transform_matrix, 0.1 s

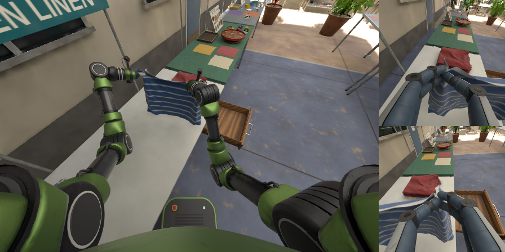R 700 -59 1179, 84 -26 -47, -29 -96 0, 0, tips 0 -8 144, 12 0 146, -12 1 145. L 805 287 1178, 84 -26 -47, -29 -96 0, 0, tips 0 7 142, 12 0 145, -12 -2 146. Base. Head 0 55. Camera 107 2 1620, 57 0 -82, 0 -100 0
right matrix: 0.449 -0.294 0.843 0.700 -0.138 -0.956 -0.260 -0.059 0.883 0.000 -0.470 1.179; gripper: 0.000; thumb: 0.000 -0.008 0.144; index: 0.012 0.000 0.146; middle: -0.012 0.001 0.145
left matrix: 0.449 -0.293 0.844 0.805 -0.136 -0.956 -0.259 0.287 0.883 0.001 -0.469 1.178; gripper: 0.000; thumb: 0.000 0.007 0.142; index: 0.012 0.000 0.145; middle: -0.012 -0.002 0.146
base: 0.000 0.000 0.000
head: 0.000 0.960

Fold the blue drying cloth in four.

right matrix: 0.464 -0.302 0.833 0.696 -0.149 -0.953 -0.263 -0.062 0.873 -0.002 -0.487 1.157; thumb: 0.000 0.023 0.125; index: 0.012 -0.024 0.131; middle: -0.012 -0.021 0.132
left matrix: 0.469 -0.301 0.831 0.803 -0.147 -0.954 -0.263 0.284 0.871 0.001 -0.491 1.157; thumb: 0.000 -0.017 0.127; index: 0.012 0.020 0.132; middle: -0.012 0.021 0.131
head: -0.001 0.957
